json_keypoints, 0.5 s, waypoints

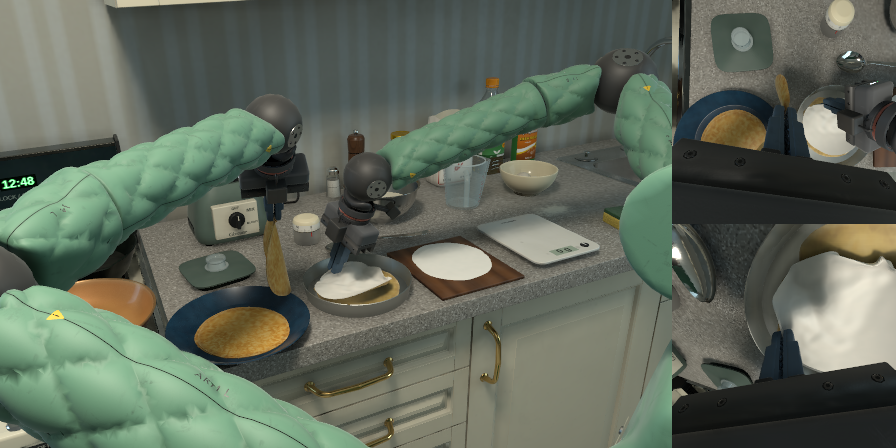R 765 -121 34, 34 12 -93, -94 6 -34, 1. L 775 9 183, 44 -24 -87, -49 -87 0, 3. Base. Camera -19 564 561, 69 -61 -39, -67 -74 -4
{"right": {"points": [723.6, -134.5, 145.6, 775.1, -121.4, 37.5, 754.9, -120.0, 30.2]}, "left": {"points": [723.2, 38.0, 286.7, 769.9, -1.2, 182.7, 781.0, 18.6, 182.8]}, "base": [0.0, 0.0, 0.000]}

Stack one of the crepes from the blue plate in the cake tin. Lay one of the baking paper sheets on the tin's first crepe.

{"right": {"points": [722.5, -127.9, 144.9, 773.7, -115.3, 36.6, 755.0, -114.1, 29.8]}, "left": {"points": [722.9, 38.2, 286.6, 769.4, -1.9, 182.8, 781.4, 19.2, 182.9]}, "base": [-0.7, 0.0, 0.000]}
